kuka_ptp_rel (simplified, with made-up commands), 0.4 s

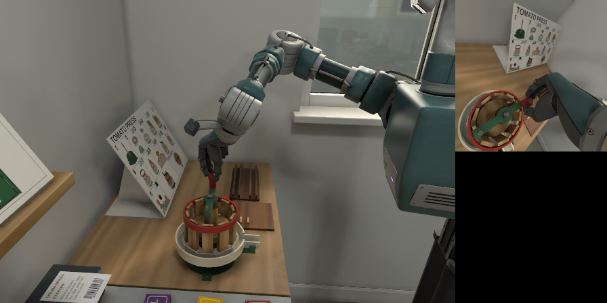R joints 109 16 -107 105 78 -100 131, 505 3 222, -3 -1 -100, 71 -71 -1, 20, tips 15 29 124, 24 63 125, 7 65 125, -10 43 56, -22 42 51. Torso joints 698. Base. Camera 292 682 609, 23 -88 -42, -97 -26 2

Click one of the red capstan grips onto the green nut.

PTP_REL {A1 3.34, A2 -1.51, A3 0.63, A4 1.30, A5 2.96, A6 -0.47, A7 2.26}
GRIP(27.9)
SET_thumb({thumb_x -0.1, thumb_y -4.2, thumb_z 0.2})
SET_index({index_x 0.1, index_y 3.9, index_z 0.0})
SET_middle({middle_x 0.0, middle_y 3.2, middle_z 0.1})
SET_ring({ring_x 0.1, ring_y -1.4, ring_z 3.8})
SET_little({little_x 0.5, little_y -1.6, little_z 2.7})
SET_torso({t1 -0.8})
